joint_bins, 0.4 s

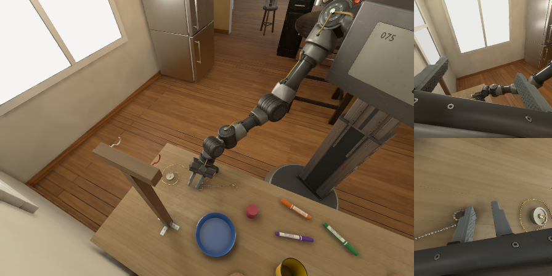R joints 36 -4 9 46 -8 -43 123, 746 -207 24, 62 16 -77, 69 -58 44, 28. L joints 67 52 -3 134 -62 19 -85, 410 184 684, 33 -94 -7, -88 -28 -39, 110. Torso joints 845. Camera 854 169 812, -29 -57 -77, -87 50 -4

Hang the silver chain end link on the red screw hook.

135 130 129 115 128 134 127 66 128 128 128 128 128 128 128 255 128
